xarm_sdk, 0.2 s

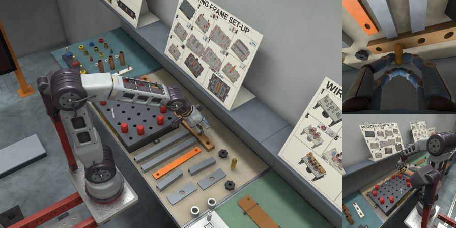R 750 -143 74, 51 -14 -85, 26 97 0, 13, tips 19 -14 147, 18 15 147, -18 5 143, -18 -5 143. Base. Camera 86 -825 1161, 40 55 -73, 81 -59 0
arm.set_servo_cartesian([750.0, -142.7, 74.2, -179.8, 32.2, 165.3])
arm.set_gripper_position(86)
arm.move_thumb(18.6, -14.3, 146.6)
arm.move_index(18.4, 14.5, 146.8)
arm.move_middle(-18.4, 4.7, 143.1)
arm.move_ring(-18.4, -5.5, 143.1)
base.move(0.0, 0.0, 0.0)

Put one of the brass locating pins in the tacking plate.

arm.set_servo_cartesian([750.0, -142.7, 98.2, -179.8, 32.2, 165.3])
arm.set_gripper_position(0)
arm.move_thumb(18.6, 8.4, 134.9)
arm.move_index(18.4, -17.6, 129.8)
arm.move_middle(-18.4, -16.4, 131.0)
arm.move_ring(-18.4, 14.6, 131.0)
base.move(0.0, -0.1, 0.0)
